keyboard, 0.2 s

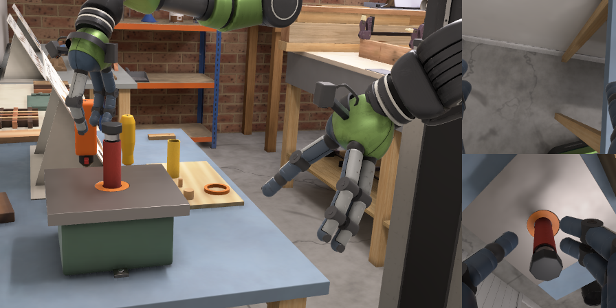R -223 237 963, 0 100 0, 28 0 96, 40, tips 0 -29 146, 12 28 146, -12 28 147. L 93 246 632, -57 79 -23, -38 -1 92, 126, tips 0 75 145, 12 -74 147, -12 -74 147. Base. Camera 466, 1 28 96, 100 -5 0

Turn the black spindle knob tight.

R> d2 f1 s7 q1
